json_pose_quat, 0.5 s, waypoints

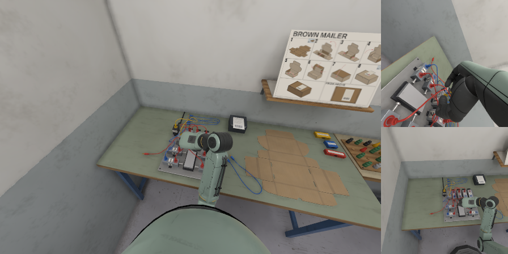R 531 62 166, 46 -1 -89, 17 98 8, 15, tips 22 32 129, 23 80 130, 8 53 89, -14 48 80. Base. Head 7 46. Camera 111 9 755, 69 8 -72, 11 -99 0
{"arm": {"position": [0.531, 0.062, 0.166], "rotation": [0.237, 0.094, 0.967, 0.020], "gripper": 0.015, "thumb": [0.022, 0.032, 0.129], "index": [0.023, 0.080, 0.130], "middle": [0.008, 0.053, 0.089], "ring": [-0.014, 0.048, 0.080]}, "base": [0.000, 0.000, 0.000], "head": [0.115, 0.801]}

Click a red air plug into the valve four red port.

{"arm": {"position": [0.550, 0.204, 0.155], "rotation": [0.085, 0.321, 0.943, 0.010], "thumb": [0.022, 0.032, 0.128], "index": [0.023, 0.081, 0.130], "middle": [0.007, 0.053, 0.089]}}
